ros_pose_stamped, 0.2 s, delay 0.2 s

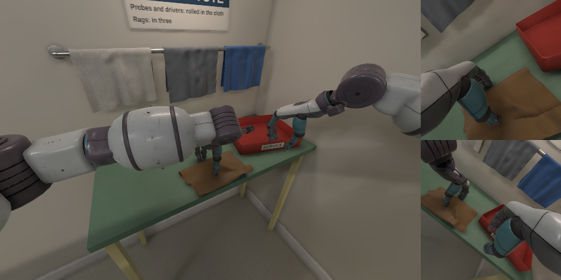R 639 -402 133, 8 3 -100, 93 36 8, 36, tips 21 30 153, 30 86 154, 6 86 155. L 717 -157 27, 1 0 -100, -97 -23 0, 85, tips 21 -6 153, 29 -111 155, 6 -111 154. Base. Head -17 33. Camera 266 -26 437, 80 -25 -54, -29 -96 0
right_pose: {position: {x: 0.6393, y: -0.4022, z: 0.1333}, orientation: {x: 0.565, y: 0.824, z: 0.034, w: 0.023}}
right_gripper: {position: 0.0356}
right_thumb: {thumb_x: 0.0214, thumb_y: 0.0298, thumb_z: 0.1535}
right_index: {index_x: 0.0299, index_y: 0.0860, index_z: 0.1544}
right_middle: {middle_x: 0.0057, middle_y: 0.0857, middle_z: 0.1547}
left_pose: {position: {x: 0.7174, y: -0.1572, z: 0.0270}, orientation: {x: -0.784, y: 0.621, z: -0.002, w: 0.001}}
left_gripper: {position: 0.0848}
left_thumb: {thumb_x: 0.0214, thumb_y: -0.0056, thumb_z: 0.1533}
left_index: {index_x: 0.0295, index_y: -0.1109, index_z: 0.1547}
left_middle: {middle_x: 0.0060, middle_y: -0.1107, middle_z: 0.1543}
base: {forward: 0.0000, left: 0.0000, turn_left: 0.000}
head: {pan: -0.297, tilt: 0.576}

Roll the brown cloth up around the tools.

right_pose: {position: {x: 0.6392, y: -0.4023, z: 0.1334}, orientation: {x: 0.565, y: 0.824, z: 0.034, w: 0.023}}
right_gripper: {position: 0.0359}
right_thumb: {thumb_x: 0.0214, thumb_y: 0.0295, thumb_z: 0.1536}
right_index: {index_x: 0.0299, index_y: 0.0861, index_z: 0.1544}
right_middle: {middle_x: 0.0057, middle_y: 0.0860, middle_z: 0.1539}
left_pose: {position: {x: 0.7175, y: -0.1573, z: 0.0247}, orientation: {x: -0.784, y: 0.621, z: -0.003, w: 0.001}}
left_gripper: {position: 0.0737}
left_thumb: {thumb_x: 0.0215, thumb_y: -0.0116, thumb_z: 0.1533}
left_index: {index_x: 0.0294, index_y: -0.1055, index_z: 0.1547}
left_middle: {middle_x: 0.0060, middle_y: -0.1062, middle_z: 0.1543}
base: {forward: 0.0000, left: -0.0002, turn_left: 0.000}
